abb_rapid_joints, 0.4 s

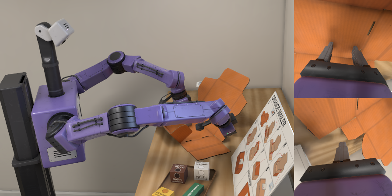R joints 121 40 44 66 -9 -55 13, 699 -251 64, 44 53 -73, -11 83 54, 0. L joints 113 10 66 71 -45 -88 86, 594 17 17, 19 1 -98, -6 100 0, 60. Torso joints 567. Base. Camera 205 -1480 742, 14 92 -36, 98 -18 -10
T_ROB_R: MoveAbsJ [120.6,39.7,44.3,66.2,-9.4,-54.8,13.0], vmax, fine, tool0;
T_ROB_R: g_MoveTo 0.0;
T_ROB_L: MoveAbsJ [112.9,9.7,65.8,70.9,-44.9,-88.5,85.5], vmax, fine, tool0;
T_ROB_L: g_MoveTo 60.4;
Set_torso [567.3];
Set_base [0.0,0.0,0.0];

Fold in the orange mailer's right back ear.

T_ROB_R: MoveAbsJ [116.8,35.5,44.4,65.4,-9.4,-49.5,11.8], vmax, fine, tool0;
T_ROB_R: g_MoveTo 0.1;
T_ROB_L: MoveAbsJ [111.8,9.9,65.5,71.3,-45.7,-87.3,84.6], vmax, fine, tool0;
T_ROB_L: g_MoveTo 61.1;
Set_base [0.1,0.0,0.0];
